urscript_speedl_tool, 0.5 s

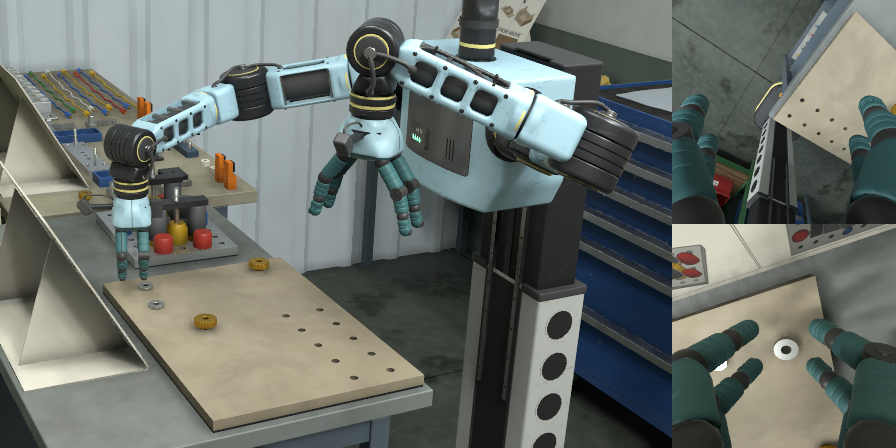R -321 767 1820, 0 100 0, -19 0 98, 38, tips 18 -27 131, 19 27 131, -19 28 131, -19 -27 131. L 64 496 1399, 0 100 0, -88 0 47, 112, tips 19 66 131, 19 -66 131, -19 -66 131, -19 66 131. Base. Camera 831, 2 35 94, 100 -5 0

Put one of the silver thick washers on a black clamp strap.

speedl(in_tool([0.000, 0.000, 0.000, 0.00, 0.00, 0.00]), a=5) # right
rq_move(25) # right
set_thumb([0.000, -0.069, 0.003]) # right
set_index([0.000, 0.069, 0.001]) # right
set_middle([0.000, 0.068, 0.001]) # right
set_ring([0.000, -0.071, 0.001]) # right
speedl(in_tool([0.000, 0.000, 0.000, 0.00, 0.00, 0.00]), a=5) # left
rq_move(0) # left
set_thumb([0.000, 0.000, 0.000]) # left
set_index([0.000, 0.000, 0.000]) # left
set_middle([0.000, 0.000, 0.000]) # left
set_ring([0.000, 0.000, 0.000]) # left
set_base([0.000, 0.000, 0.000])
